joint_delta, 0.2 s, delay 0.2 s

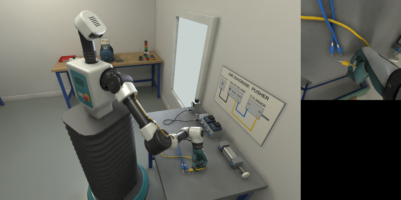R joints -24 55 90 31 -89 3, 124 -609 44, -85 -28 -44, 51 -28 -81, 0, tips 17 35 106, 19 54 108, 6 45 63, -10 43 56, -22 42 51. Torso joints 398. Base. Camera -447 -729 892, 66 51 -55, 61 -79 -1

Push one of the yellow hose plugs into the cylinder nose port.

R488514504491520656501t501506497i502494496m500500500r500499500l501500500 B500500500
